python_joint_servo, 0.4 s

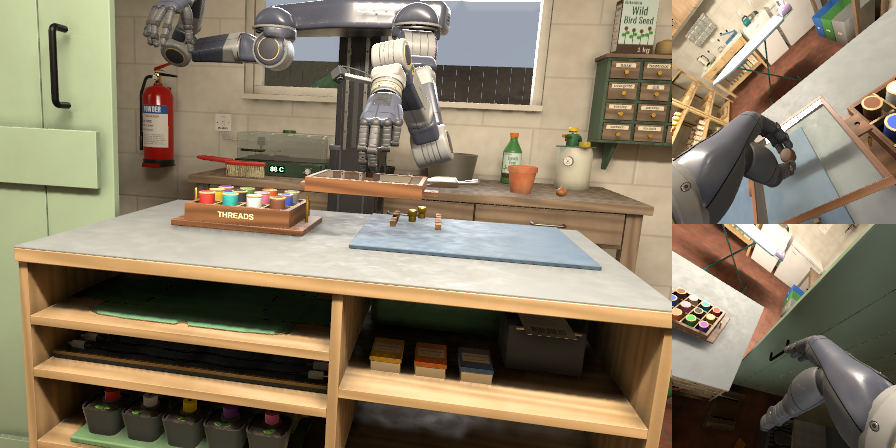R joints 79 94 -47 113 89 -97 34, 405 -310 1279, 0 0 -100, 100 0 0, 96, tips 15 -12 123, 21 106 124, 4 106 125, -13 107 122, -28 104 102. L joints 29 40 -31 90 12 -88 16, 585 263 1038, 0 0 -100, -98 -17 0, 15, tips 15 -30 124, 24 -61 125, 6 -61 125, -10 -43 56, -22 -41 51. Torso joints 687. Base. Camera 1576 576 1115, -92 -35 -18, -36 93 5
right.servo_j([1.377, 1.639, -0.821, 1.971, 1.559, -1.701, 0.592])
right.gripper.move(0.096)
right.move_thumb(0.015, -0.012, 0.123)
right.move_index(0.021, 0.106, 0.124)
right.move_middle(0.004, 0.106, 0.125)
right.move_ring(-0.013, 0.107, 0.122)
right.move_little(-0.028, 0.104, 0.102)
left.servo_j([0.505, 0.693, -0.544, 1.574, 0.206, -1.531, 0.282])
left.gripper.move(0.015)
left.move_thumb(0.015, -0.030, 0.124)
left.move_index(0.024, -0.061, 0.125)
left.move_middle(0.006, -0.061, 0.125)
left.move_ring(-0.010, -0.043, 0.056)
left.move_little(-0.022, -0.041, 0.051)
torso.move(0.687)
base.move(0.000, 0.000, 0.000)

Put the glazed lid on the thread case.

left.servo_j([0.281, 0.714, -0.592, 1.538, 0.093, -1.551, 0.511])
left.gripper.move(0.001)
left.move_thumb(0.016, -0.046, 0.119)
left.move_index(0.022, -0.054, 0.123)
left.move_middle(0.006, -0.053, 0.121)
left.move_little(-0.021, -0.041, 0.051)
